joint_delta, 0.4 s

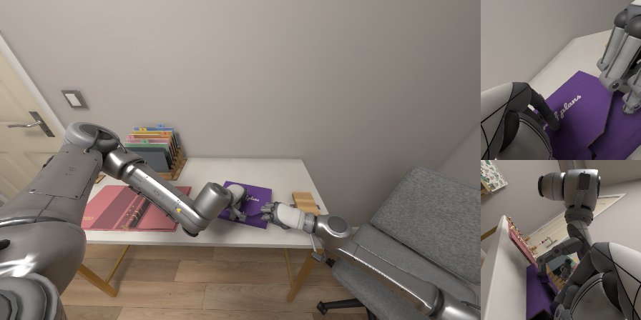R joints 32 44 -57 105 -51 19 80, 513 25 34, 34 64 -69, -8 75 66, 0, tips 23 48 87, 19 49 133, 7 47 80, -10 43 71. L joints 78 59 -109 138 12 -71 110, 533 121 37, 14 -3 -99, -97 19 -15, 35, tips 14 -15 125, 16 -86 127, 7 -47 81, -11 -43 71. Torso joints 641. Base. Camera 139 22 557, 79 19 -58, 24 -97 0

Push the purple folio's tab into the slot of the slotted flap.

R499499499496500501498500t500500500i503487494m500500500r500500500 L511498503495537513490498t500499501i500501499m500500499r500500500 B500500500
